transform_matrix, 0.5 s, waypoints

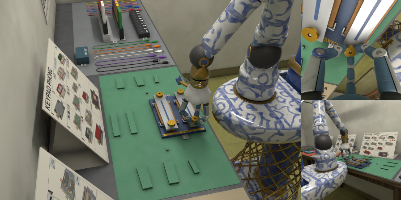R 324 72 53, -1 -1 -100, -100 5 1, 21, tips 0 -19 146, 15 9 146, -15 9 146. Base. Camera 662 822 768, -18 -77 -62, -97 23 -1
matrix: -0.054 -0.998 -0.008 0.324 -0.999 0.054 -0.006 0.072 0.007 0.008 -1.000 0.053; gripper: 0.021; thumb: 0.000 -0.019 0.146; index: 0.015 0.009 0.146; middle: -0.015 0.009 0.146
base: 0.000 0.000 0.000

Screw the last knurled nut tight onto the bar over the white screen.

matrix: 0.100 -0.995 -0.007 0.326 -0.995 -0.100 -0.006 0.071 0.006 0.008 -1.000 0.053; gripper: 0.023; thumb: 0.000 -0.021 0.146; index: 0.017 0.009 0.146; middle: -0.017 0.009 0.146
base: 0.000 0.000 -0.001
